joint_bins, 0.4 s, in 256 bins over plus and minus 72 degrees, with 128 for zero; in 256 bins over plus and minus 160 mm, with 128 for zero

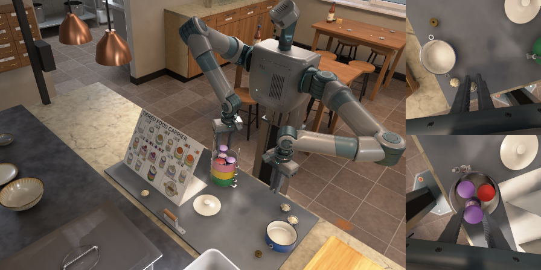R joints 121 0 -130 113 -64 51 29, 459 5 189, -6 -11 -99, 87 -49 0, 44. L joints 84 61 -88 122 -95 89 51, 504 321 180, 0 0 -100, -17 -99 0, 14. Torso joints 821. Base. Camera 1393 709 1102, -60 -54 -59, -69 72 4

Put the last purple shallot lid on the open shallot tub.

124 126 125 127 123 124 131 80 128 128 128 128 128 128 128 27 128 128 128 128
